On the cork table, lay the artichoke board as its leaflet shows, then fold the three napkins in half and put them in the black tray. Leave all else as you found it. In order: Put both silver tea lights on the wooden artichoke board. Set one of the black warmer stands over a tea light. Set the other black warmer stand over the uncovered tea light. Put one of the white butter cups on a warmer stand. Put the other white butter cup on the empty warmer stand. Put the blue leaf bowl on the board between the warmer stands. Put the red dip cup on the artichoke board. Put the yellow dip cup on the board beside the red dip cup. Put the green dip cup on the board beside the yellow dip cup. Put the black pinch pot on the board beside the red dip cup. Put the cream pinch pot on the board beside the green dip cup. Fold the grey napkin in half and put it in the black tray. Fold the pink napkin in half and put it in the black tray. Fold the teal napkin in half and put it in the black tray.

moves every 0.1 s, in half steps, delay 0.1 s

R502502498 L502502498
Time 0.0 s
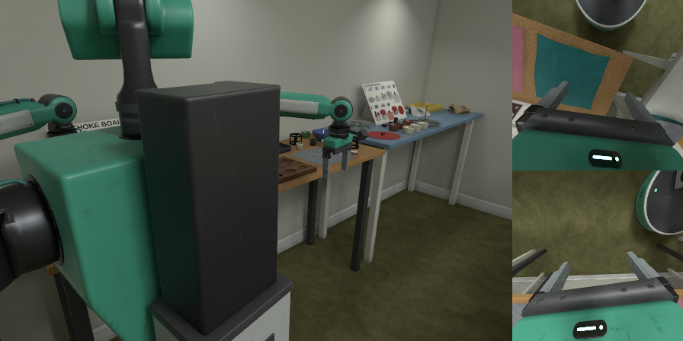C520 R565598508499600500431500427110e475538525 L375588458500600500431499427110e320544383

R502498498 L502496498
R500484498e498482498 L502484498e500480500
R500468498e498464498 L500468498e500464500
R502454498e498454498 L500454498e500452500
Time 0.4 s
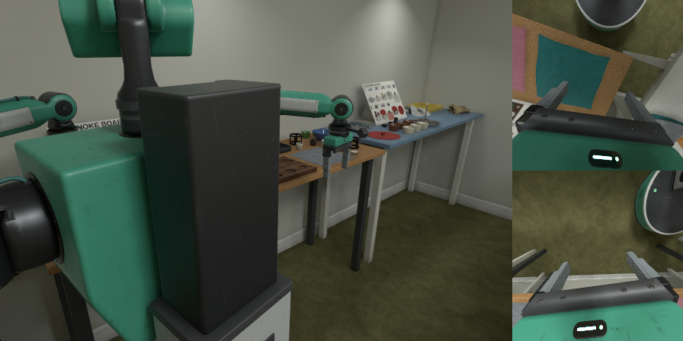C520 R565595508499600500431500427110e475537525 L375586458500600500431499427110e320542383

R502452498e498456498 L502452498e502454502
R500460500e498460498 L502458500e500458502
R500462500e498460500 L502460500e500458502
R502460498e498456500 L502460498e500454500
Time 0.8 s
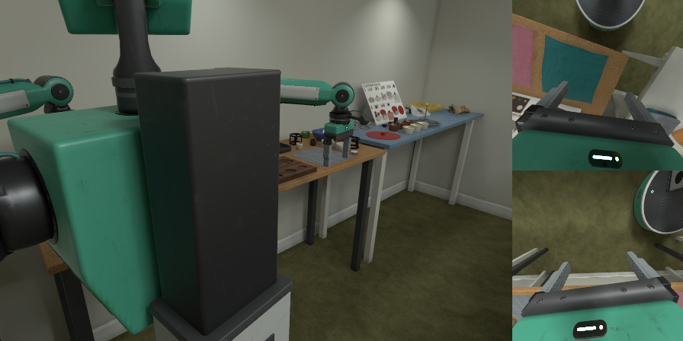C520 R565586508499600500431500427110e475528524 L375576458500600500431499427110e320533383

R502456498e500452500 L502456498e500452500
R502456498e498452498 L502454498e500452500
R502462498e498456500 L500460498e500456500
R502470498e498460500 L500470498e500460500
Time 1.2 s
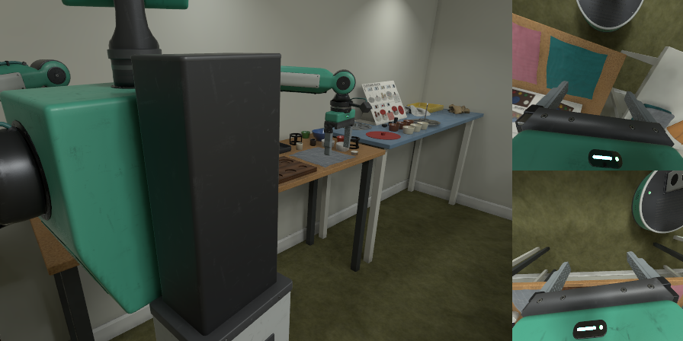C520 R565576508499600500431500427110e475519524 L375567458500600500431499427110e320524383

R502482498e498470500 L502482498e500472500
hold
hold
hold
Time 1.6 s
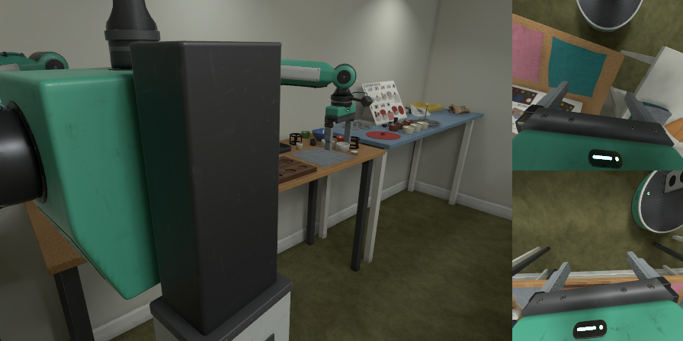C520 R565573508500600500431500427110e475513525 L375564458500600500431499427110e320519383

R500500500
hold
R504500499
R514498500499500496500
R535492501500500488500
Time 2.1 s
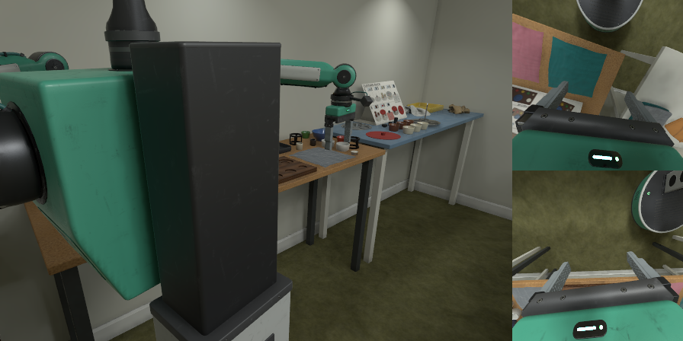C520 R565573508500600500431500427110e475513525 L375563458500600500431499427110e320519383

R561484503499500480500
R586474507497498470500e525514506
R609462509498498462500e531516507
R629442510497498452500e538524508
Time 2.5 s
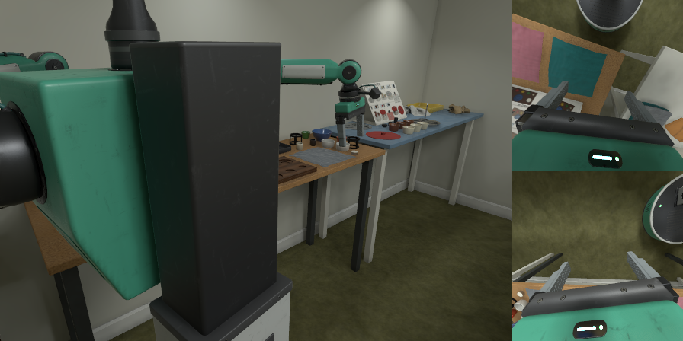C520 R579568510517599499433510426110e479516526 L375563458500600500431499427110e320519383

R648422512495498444500e548530509
R660396514494498436500e556534508
R666370515493496428500e561532505
R669340518490496421500e567532502
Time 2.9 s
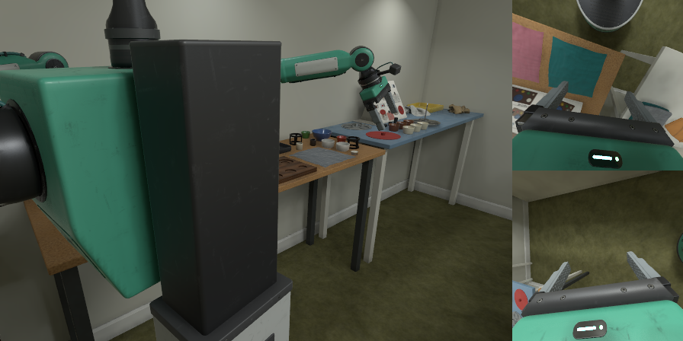C520 R610550513554584496443533425110e489521527 L375563458500600500431499427110e320518383

R660310526487494415500
R641282535486492409500
R616258545483490403500
R584246558483486401500 L500502498
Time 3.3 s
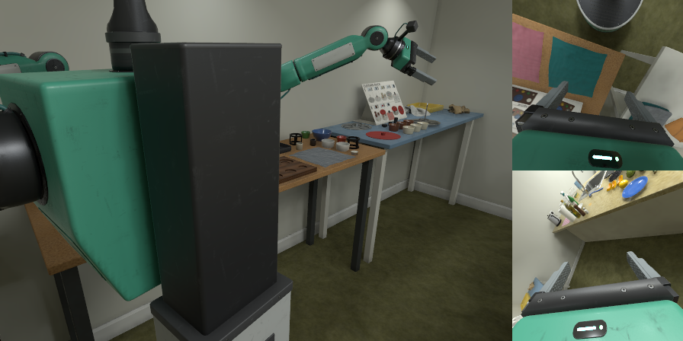C520 R642509519592537493473552419110e505528527 L375563458500600500431499427110e320519383

R550242573478484400500
R514246589476482398500
R478266605474480399500
R447296615471476401500
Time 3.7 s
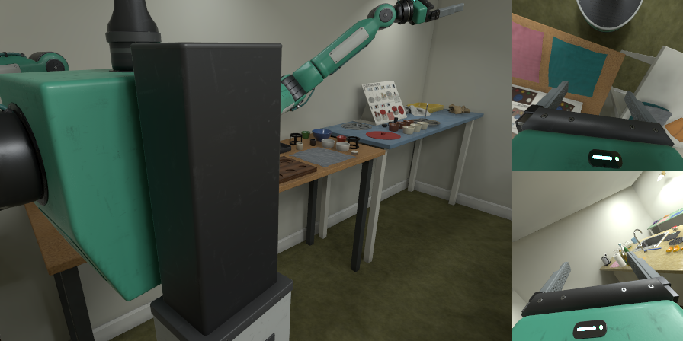C520 R650457535595469503517542411110e525533523 L375563458500600500431499427110e320519383

R424330625467472406500
R413372629466472410500
R408416626465470416500
R411458615464468423500e584470442
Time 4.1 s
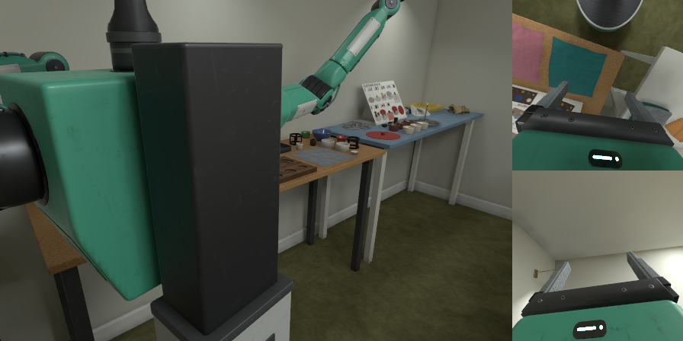C520 R635425562555422531547499412110e545533514 L375563458499600500431499427110e320519383

R418490600461468429500
R434520581462470437500
R448544559461472443500
R465556534462472449500
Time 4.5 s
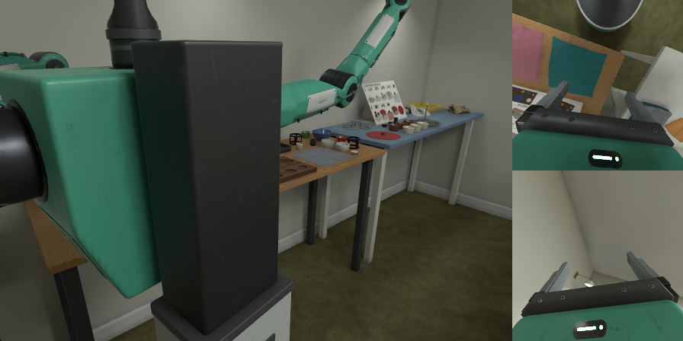C520 R619424582506419559553453430110e560527502 L375563458499600500431499427110e320519383

R479562511465474457500e555446435
R492562489468478462500e545446438
R504560473469480468500e534446442
R508552462472482474500e526446447
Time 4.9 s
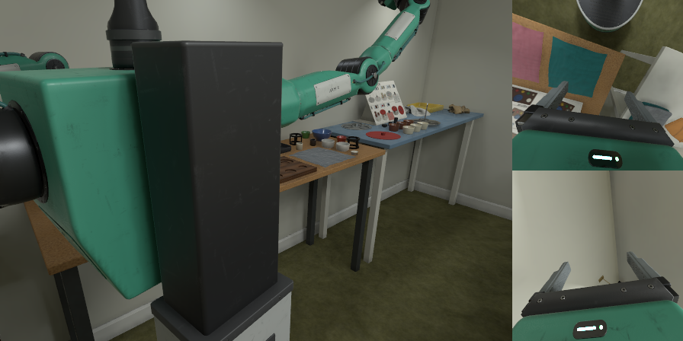C520 R616436585473439574544424453110e570518491 L375563458500600499431499427110e320519383

R511544454475486480500
R512536449479488481500
R512528449483490484500
R509520452486492488500
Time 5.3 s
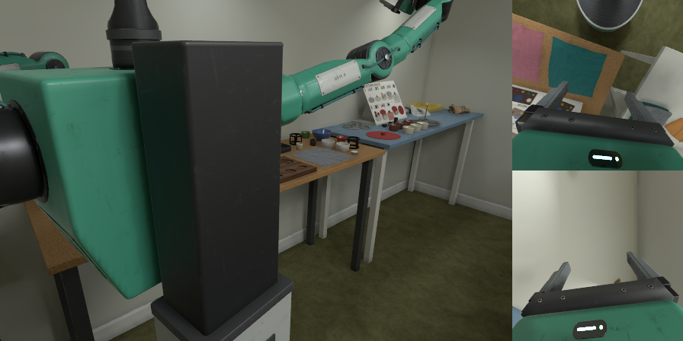C520 R619445576458457580536411471110e575508482 L375563458499600500431499427110e320519383

R506516459489494492500
R505512467491496493500
R502508475495496495500
R500504484
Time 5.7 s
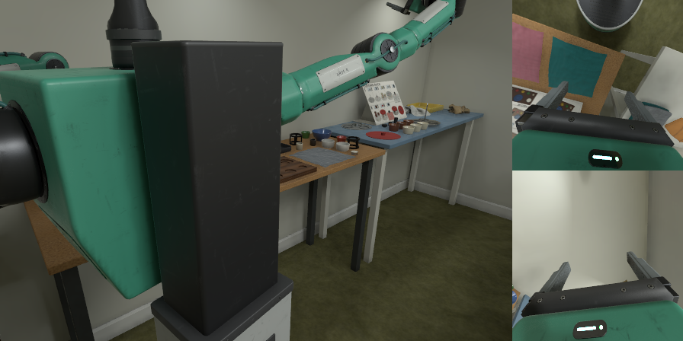C520 R621448569452466581532407479110e576504477 L375563458499600500431499427110e320519383

hold
hold
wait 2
R497500496
hold
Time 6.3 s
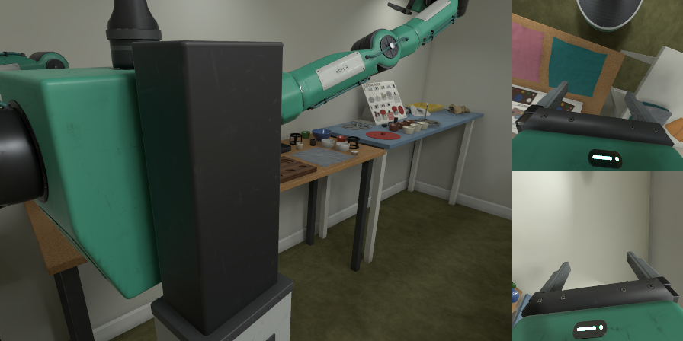C520 R621448568451466581531407480110e576502476 L375563458499600500431499427110e320519383

R495500497
R490498498497500496500
R482498499496500490500
R472494500496500484500
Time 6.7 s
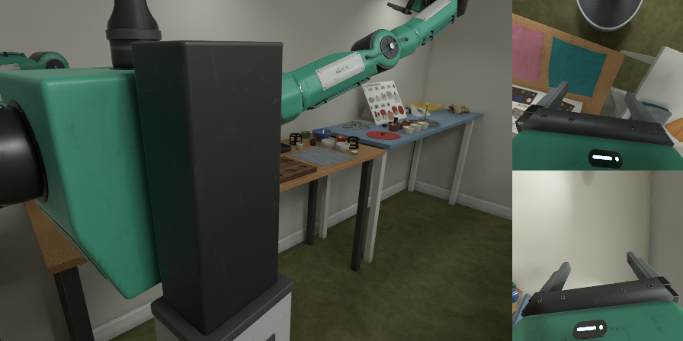C520 R621448568451467581530407481110e576502476 L375563458499600500431499427110e320519383

R462496504495500481500e505494493
R451496508492498475500e500494490
R441500509489498471500e505498491
R431506513489498467500e507502493
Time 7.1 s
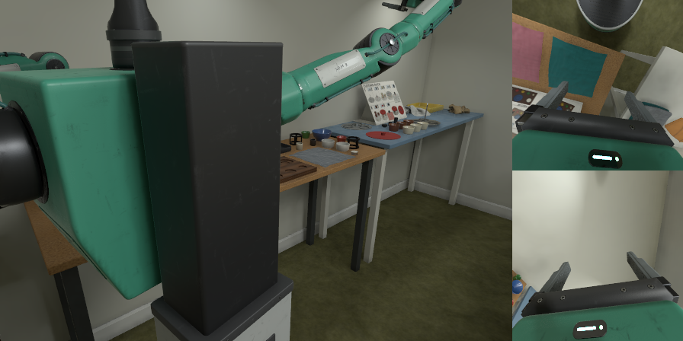C520 R613447570447478582517403485110e577502475 L375563458499600500431499427110e320519383

R424516516488496461500e503500491
R414524517485496458500e507496491
R406536519483494454500
R401550517482492452500
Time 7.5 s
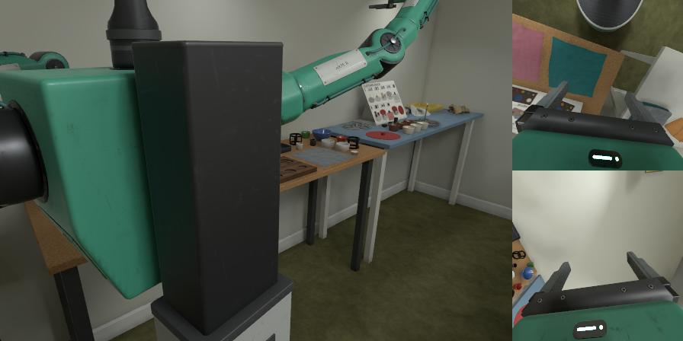C520 R598449574442501582490401494110e578503473 L375563458499600500431499427110e320519383

R398566518482492450500e508504489
R393584517480490448500e510504484
R394600510478488447500e508504485
R393616504478484447500e506506489
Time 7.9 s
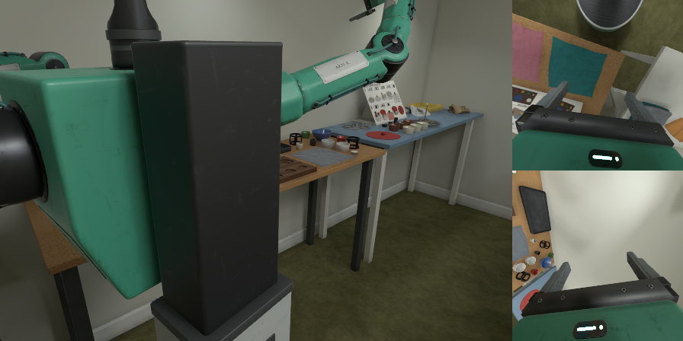C520 R577462579444532576456410505110e580505471 L375563458499600499431499427110e320519383

R396632496478482447500e508506487
R399646485476480447500e508508489
R405654474476480447500e508510489
R411662463476476451500e508510489
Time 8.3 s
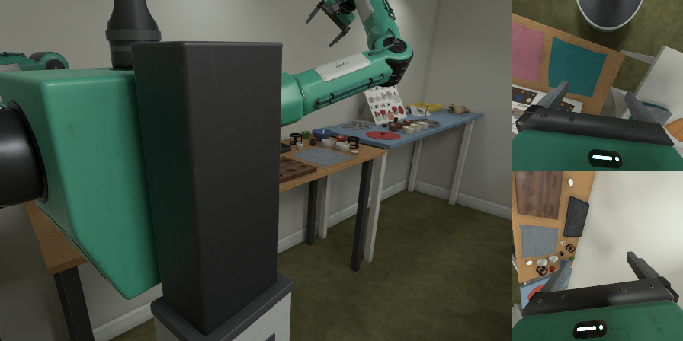C520 R552493578456567560421439510110e583508467 L375563458499600500431499427110e320519383

R417668448475474453500e508510487
R423666433475472457500e508516489
R427664420475470459500e507520493
R434656411476468463500e507516491
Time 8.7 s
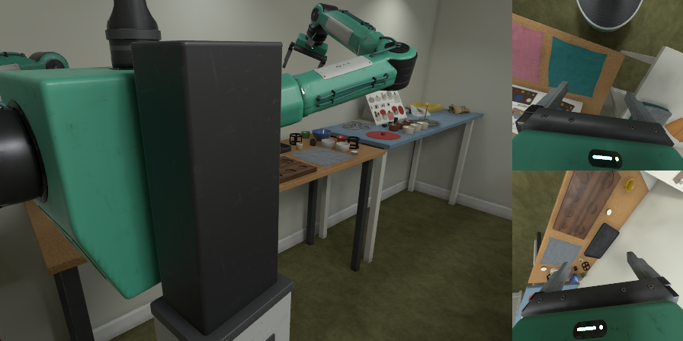C520 R537524569471586543406467503110e584510465 L375564458500600499431499427110e320519383

R440648402477468467500e507516491
R447636393480468473500e508516487
R451622390480468477500e507518491
R456612387481468481500e506514489
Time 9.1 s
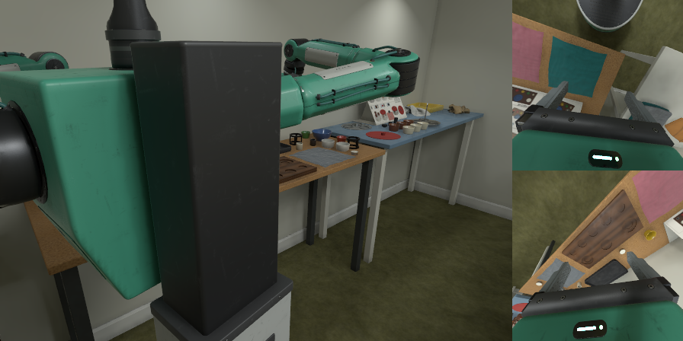C520 R522558547488597522402492482110e586515461 L375563458500600500431499427110e320519383

R461596391481470485500e503514493
R465582392484472486500e505512491
R470568399486476490500e505514491
R476556411489478492500e507514491
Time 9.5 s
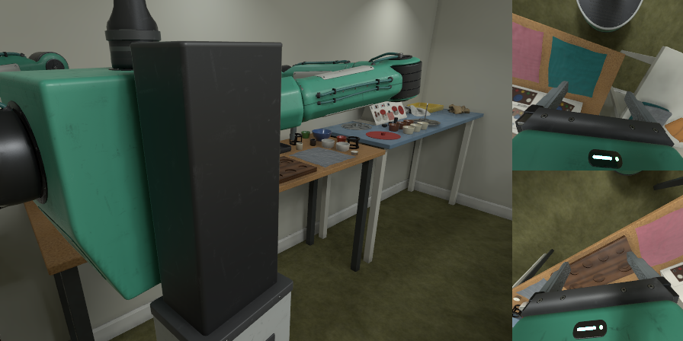C520 R515576527495599510407499464110e587517460 L375563458500600500431499427110e320519383

R480546420489480494500e503512495
R482536434491484497500e501510496
R486526448494488499500e503508493
R492516461496492499500e503504493
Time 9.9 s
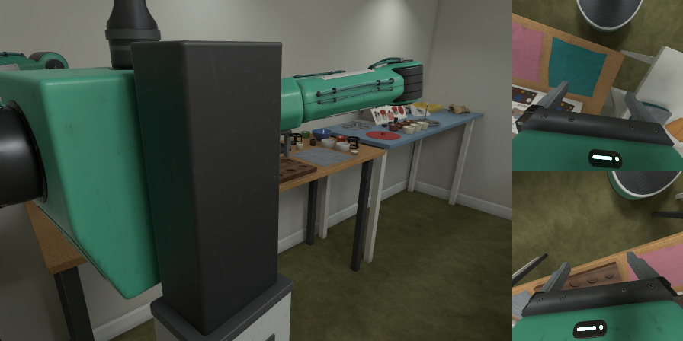C520 R510586510499600502413501451110e588519458 L375564458500600500431499427110e320519383

R496510476496494499500e500504500
R498506490
hold
hold
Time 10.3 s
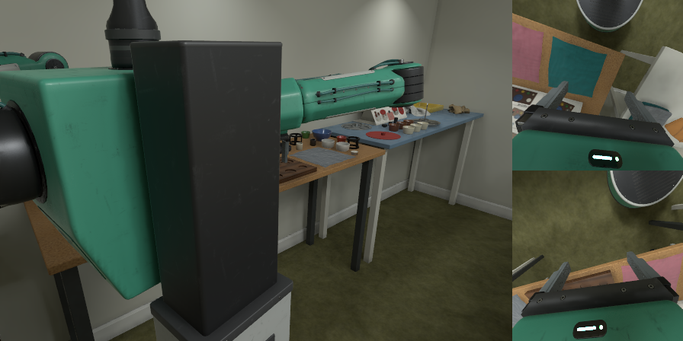C520 R509588505500600500415500447110e588520458 L375563458500600500431499427110e320518383

hold
hold
hold
R501502496
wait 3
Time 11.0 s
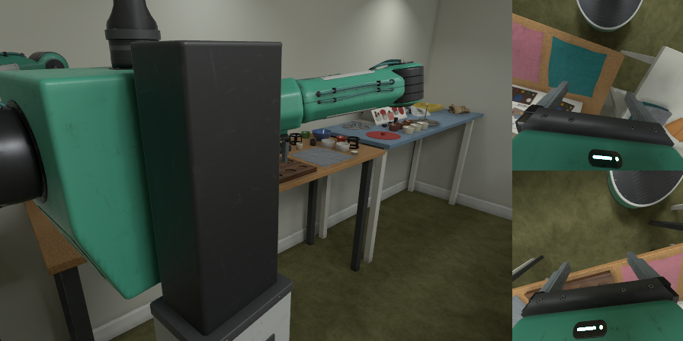C520 R509588505500600500415500447110e588520458 L375563458500600500431499427110e320519383

B500499500
B500496500
B499490501
R502502500 B499484502
B499478502
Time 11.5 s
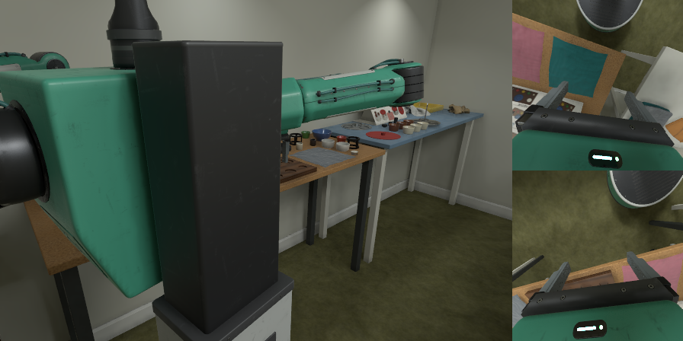C520 R510588506500600500415500447110e591520460 L376564459500600500432500427110e322518385

B498473502
B498468503
B498463504
B498458504
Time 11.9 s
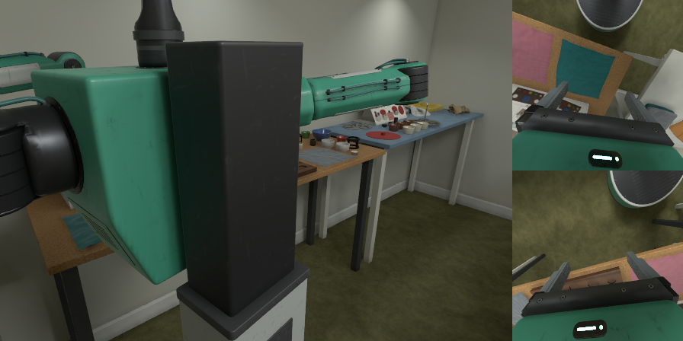C520 R517588514500600500416500446110e597520467 L383563465500600500432499427110e329518390

B497454505
B497449505
B497445506
B497441506
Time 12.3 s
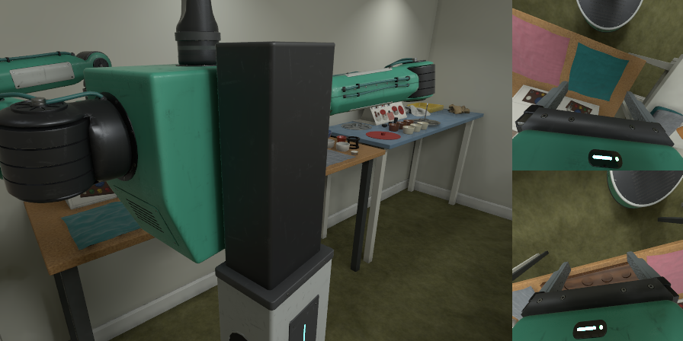C520 R529588528500600500416500445110e609520482 L395563477500600500433499426110e342518402

B496438506
B496435507
B496433507
B496430507
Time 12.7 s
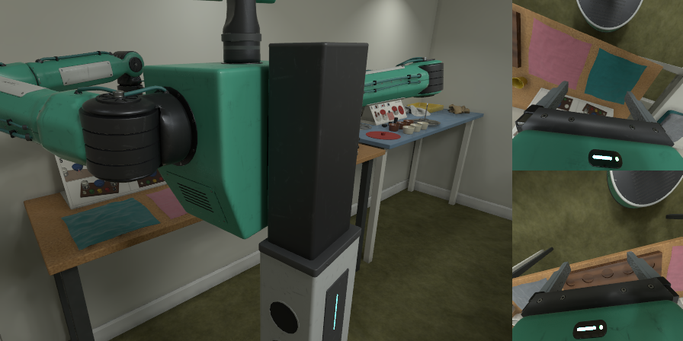C520 R544588547500600500417500444110e626520502 L412563494500600499434499424110e360518417

B496428507
B496427508
B496425508
B496424508
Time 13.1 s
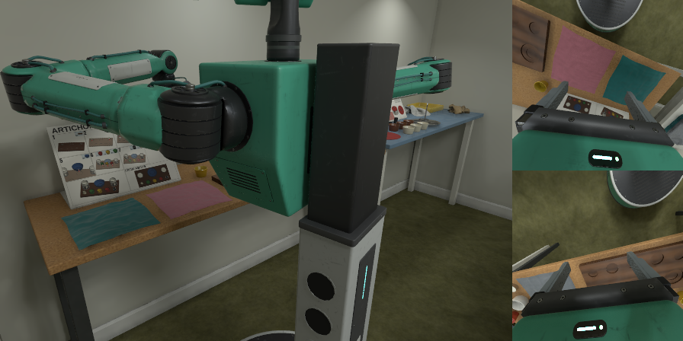C520 R563588568500600500418500442110e644520526 L431563513499600500436499423110e381518435

B496425508
B495426508
B495426507
B496427507
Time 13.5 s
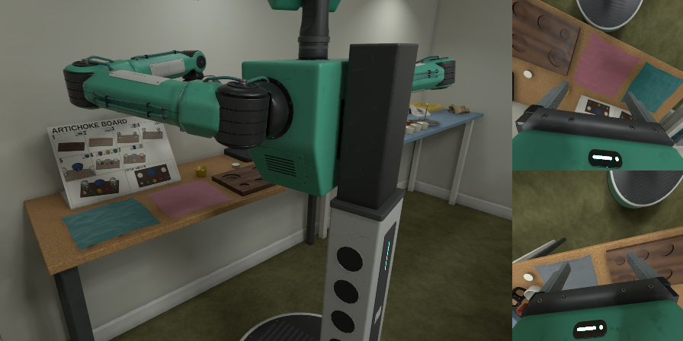C520 R580588593500600500420500440110e663520552 L450563535499600499438499422110e402518455

B496428507
B496431508
B496432507
B497435507
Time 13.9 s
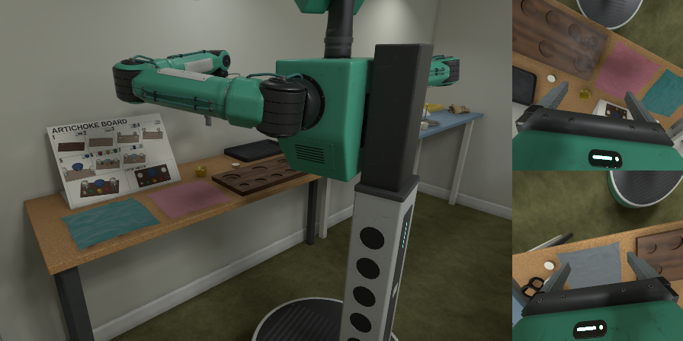C520 R597588616500600500421500438110e681520578 L469564555500600499440499420110e422518475

B497438506
B497442506
B497446506
B497450505
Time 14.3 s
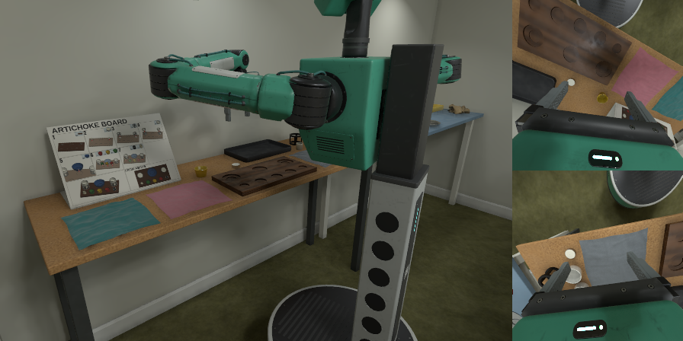C520 R612588637500600500422500437110e696520600 L484563574499600499441499419110e439518492

B497454505
B497459504
B498463504
B498469503
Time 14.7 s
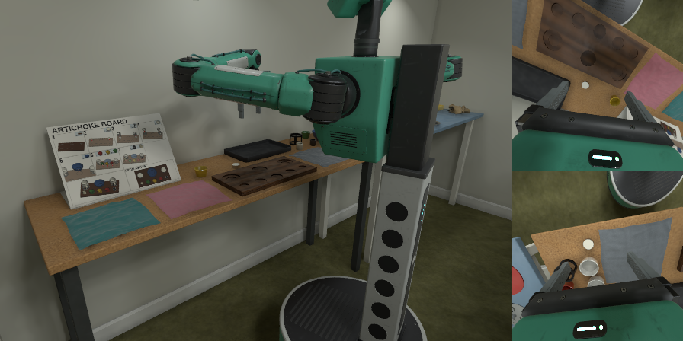C520 R623588654500600500423500436110e709520620 L497563588499600499442499418110e454518508

B499474503
B499480502
B499485502
B499491501
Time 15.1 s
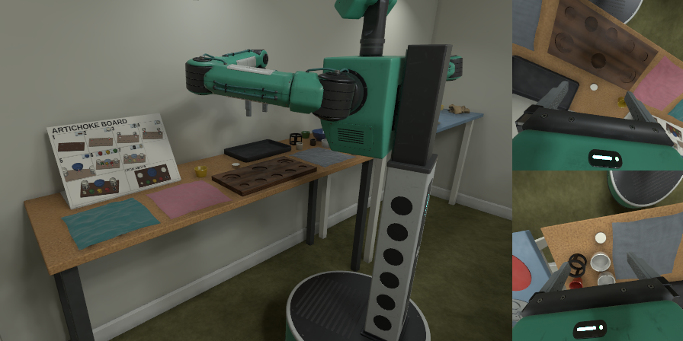C520 R628588662500600500424500435110e713520627 L502563595500600499443499418110e458518513

hold
hold
hold
hold
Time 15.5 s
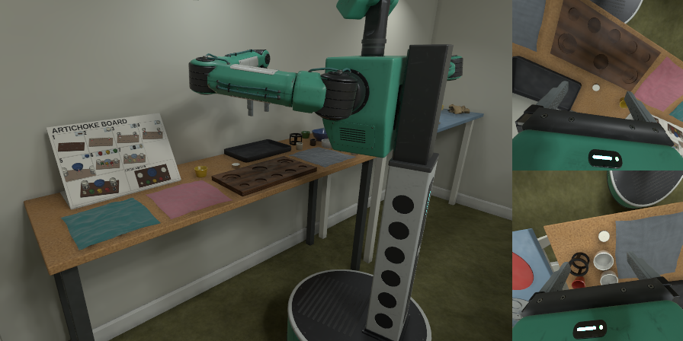C520 R629588663500600500424500435110e714520628 L503563597500600499443499418110e460518514

hold
R502508498500500500492 L494512503500500500492
R499514494500500500484 L483524505500500500484
R496520490 L471538511500502500500
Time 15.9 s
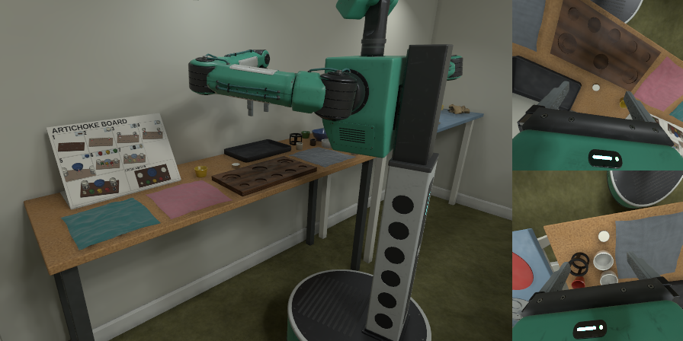C520 R629589663500600500424500435107e714520629 L503564597500600499443499418102e460519515

R496524490500500500491 L464550516500506500491
R498530488 L457562521502506500500
R498536488502502500492 L451570524502508500492
R498540486 L447574524500508500500
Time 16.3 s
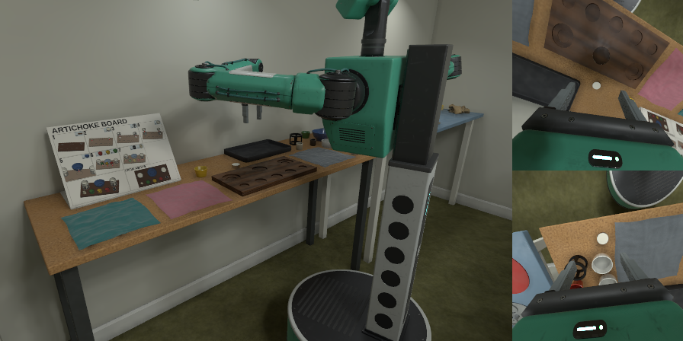C520 R628594662500600499424500435085e714519630 L495574601500600499441499419085e460525515

R498544486500500500492e494506513 L447576524500508502492e506532511
R498546486 L449578524502508502500
R496546486500500502495 L451580524502508500495
R496540486 L458582519500508500500
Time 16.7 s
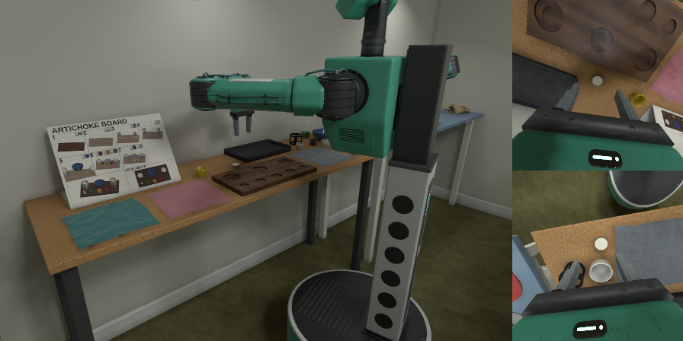C520 R628603660500600500424500435069e712520632 L484590607500600500436499423069e460533516

R498536486 L468584513502506502500e508538515
R498530488e492506513 L481576507502506502500e508532511
R498524490 L490566504e507530507
R499518494502502500500 L498550500e505522505
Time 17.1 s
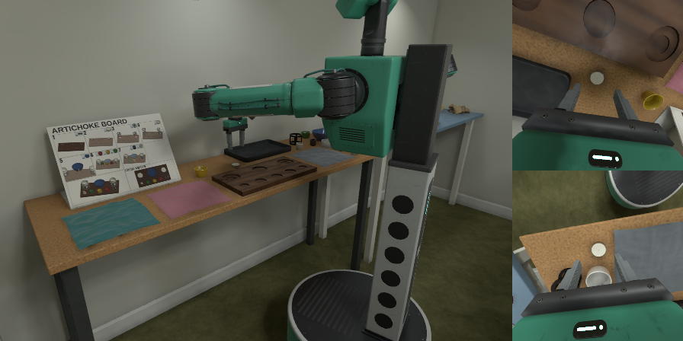C520 R627610657500600500424499436064e711520636 L477606610500600500432500427064e461541519

R499514494 L500536498
R499508496500500500500 L499518496500500500500
hold
hold
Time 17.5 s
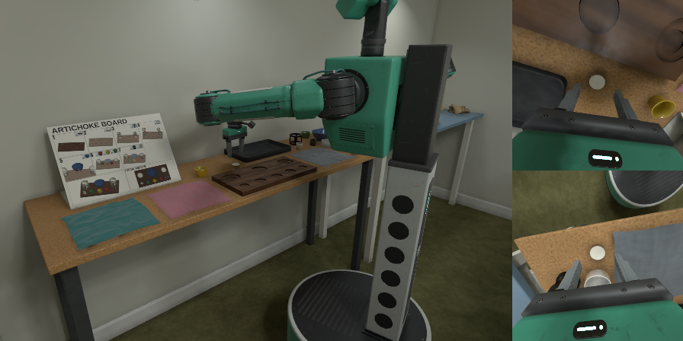C520 R627613657500600500423500436064e710521637 L477614611500600500432500427064e462545519

hold
hold
hold
L501500496
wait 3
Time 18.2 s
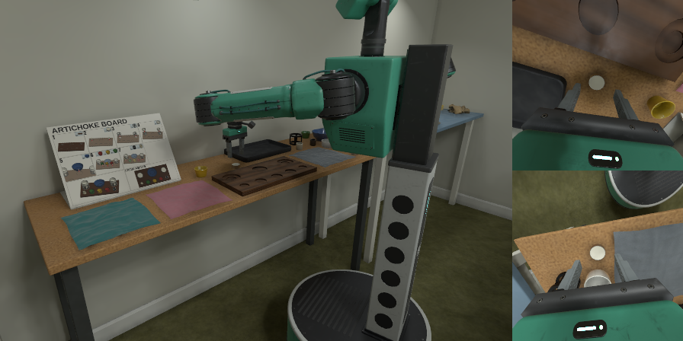C520 R627613657500600500423500436064e710521637 L477614610500600500432500427064e462545519

R502516498500500500496 L500516498500500500496
R502532498 L502532498
R502548498500500500496 L504546497500500500496
R500552500 L502550500
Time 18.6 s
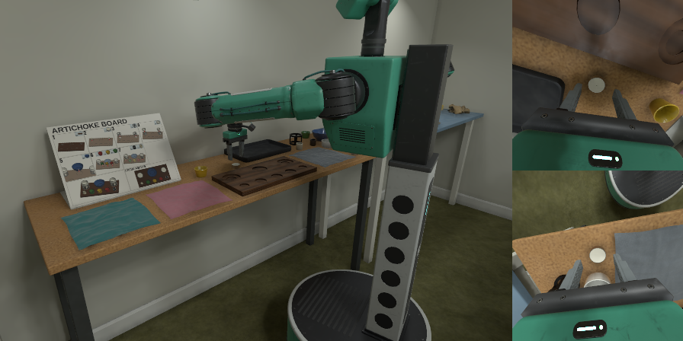C520 R627617657500600500423499436056e709521639 L477618610500600500432500427056e463547519

R502544500502500500496 L502544498500500500496
R502530498 L504530497
R501516496 L504514497
R500506498500500500500 L502506498
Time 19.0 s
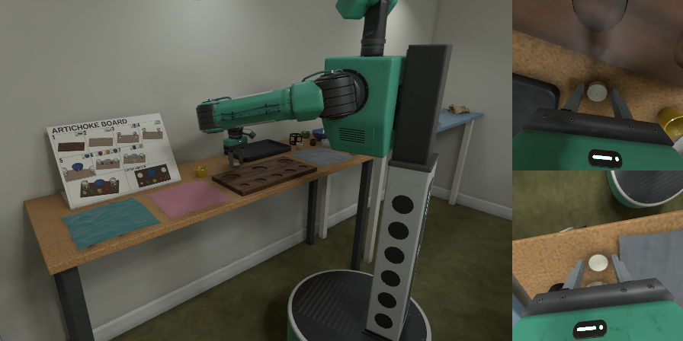C520 R627625657500600500423500436052e705522644 L478626610500600499432500427052e464552520

hold
R502500498500500500496 L500500498500500500496
hold
R499500496500500500496 L500500498502500500496
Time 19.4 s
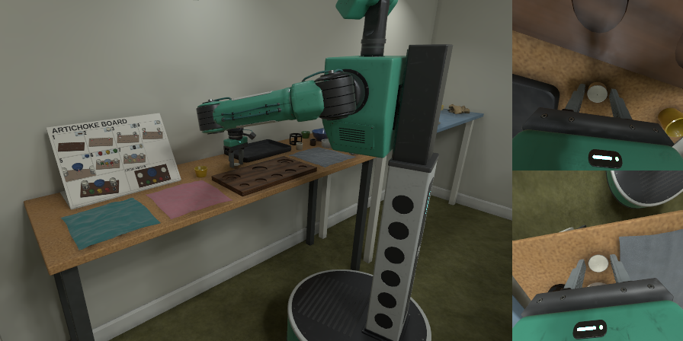C520 R627626657500600500423500436048e705522644 L478626610500600499432500427048e464552520

hold
R500500498500500500496 L502502498500500500496
L502500498
R502502498500500500496 L502500498500500500496
